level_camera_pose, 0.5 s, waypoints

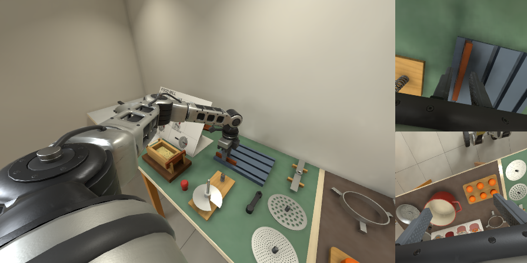R 395 73 -165, 0 100 0, -67 0 74, 110. L 139 460 467, 0 100 0, 65 0 76, 30. Base. Head 48 34. Camera 505, 0 56 83, 100 0 0
R599518209500600500433500574110 L535615367500600500565500576030 B500500500 E500500

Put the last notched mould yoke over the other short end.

L535614367500600500565500576000 E499500
